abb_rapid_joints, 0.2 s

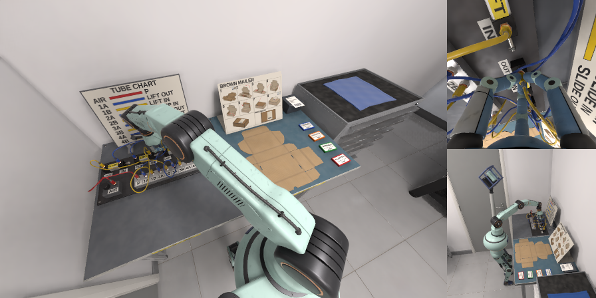R joints -31 62 50 -14 62 81, 610 323 75, 13 -12 -98, 70 -69 18, 4, tips 0 -9 145, 9 6 147, -8 7 147. Torso joints 315. Base. Head -20 53. Camera 35 183 710, 57 -21 -80, -34 -94 0
MoveAbsJ [-31.1,61.7,49.5,-13.7,62.4,81.3], vmax, fine, tool0;
g_MoveTo 4.5;
Set_thumb [0.0,-9.0,145.5];
Set_index [9.1,6.4,146.5];
Set_middle [-8.3,6.7,146.7];
Set_torso [315.4];
Set_base [0.0,0.0,0.0];
Set_head [-20.1,53.1];

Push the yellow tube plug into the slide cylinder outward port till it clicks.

MoveAbsJ [-30.9,62.8,48.2,-13.5,63.0,80.9], vmax, fine, tool0;
g_MoveTo 45.5;
Set_thumb [0.0,22.7,122.1];
Set_index [-29.7,-17.3,106.6];
Set_middle [30.7,-17.8,106.0];
Set_torso [314.6];
Set_base [0.1,0.0,0.0];
